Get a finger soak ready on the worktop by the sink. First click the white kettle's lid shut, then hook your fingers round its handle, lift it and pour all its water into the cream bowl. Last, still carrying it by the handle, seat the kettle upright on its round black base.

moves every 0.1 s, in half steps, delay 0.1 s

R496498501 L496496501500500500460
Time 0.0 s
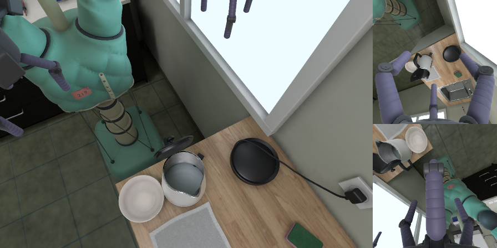C564 R435579297500600500413500451102e361516343 L522586360500600500587500549102e468515429

L495500497500498503460
L491506490500494506460
L482520473499486511500
L472536456500476518460
L462548442500470524460
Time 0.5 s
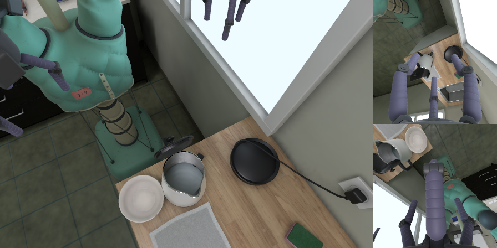C564 R435579297500600500413500451102e361516343 L520588357496600500585504553062e469515427

L459556432498464528460
L458558431498462531462
L456558429498462531500
R497496503 L456558429498462531500
L456558429498462531500
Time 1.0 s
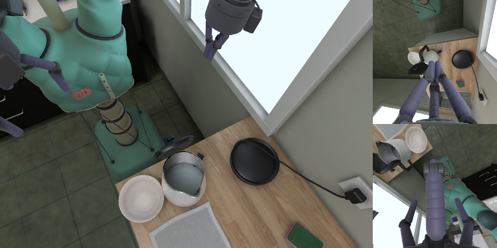C564 R435579297500600500413500451102e361516343 L512601342474597495564521574002e477521414

L456558429498462531500
L458558428498462531500
L458556428498462531500
L458558428497462532500
L458558431497462532500
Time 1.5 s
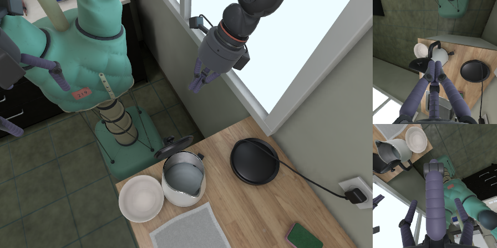C564 R436579297500600500413500451102e361516343 L505612329458590487539531586002e483526406

L457562436497462532500
L457564445497462530500
L456568456498462528500
L461560468498468525500
L470546478499474520500
